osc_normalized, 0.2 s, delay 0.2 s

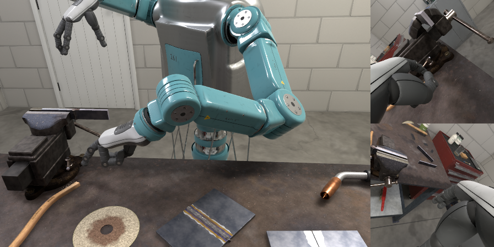R 472 -42 1113, 0 0 -100, 100 0 0, 96, tips 15 -12 123, 21 106 124, 4 106 125. L 581 311 929, 12 -12 -99, -69 70 -17, 0, tips 32 -78 95, 20 -121 115, 6 -40 64. Camera 767 773 1304, -55 -68 -48, -77 64 -3

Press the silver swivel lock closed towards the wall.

[0.000, 0.000, 0.000, 0.000, 0.000, 0.000, -1.00, 0.000, 0.000, 0.000, 0.000, 0.000, 0.000, 0.000, 0.000, 0.000, -0.092, 0.075, 0.240, 0.000, 0.000, 0.000, 1.00, 0.000, 0.000, 0.000, 0.010, 0.015, 0.007, 0.000, 0.000, 0.000]
